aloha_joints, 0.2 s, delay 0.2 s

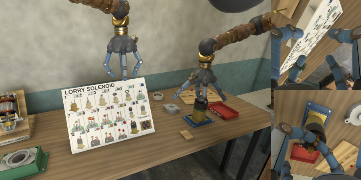R joints 28 75 -113 129 -116 82 -50, 407 -8 148, -1 0 -100, 91 -42 0, 9, tips 0 -14 162, 131 0 169, -1 14 163, -131 0 170. L joints 78 98 -99 129 -90 78 -49, 504 385 319, 0 0 -100, -17 -99 0, 83, tips 0 51 179, 52 0 179, 0 -51 178, -52 0 179. Torso joints 456. Base. Camera -191 553 569, 86 -28 -43, -32 -95 -3
[1.367, 1.706, -1.725, 2.259, -1.568, 1.366, -0.856, 0.43, 0.000, 0.051, 0.179, 0.052, 0.000, 0.179, 0.000, -0.051, 0.178, -0.052, 0.000, 0.179, 0.496, 1.317, -1.972, 2.250, -2.022, 1.433, -0.867, 0.04, 0.000, -0.014, 0.162, 0.131, 0.000, 0.169, -0.001, 0.014, 0.163, -0.131, 0.000, 0.170, 0.456, 0.000, 0.000, 0.000]

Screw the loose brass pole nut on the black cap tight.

[1.367, 1.706, -1.725, 2.259, -1.568, 1.366, -0.857, 0.43, 0.000, 0.051, 0.179, 0.051, 0.000, 0.179, 0.000, -0.051, 0.178, -0.052, 0.000, 0.179, 0.536, 1.218, -1.922, 2.252, -2.063, 1.537, -0.343, 0.00, 0.000, -0.004, 0.154, 0.124, 0.000, 0.173, 0.000, -0.002, 0.150, -0.130, 0.000, 0.170, 0.456, 0.000, 0.000, 0.000]
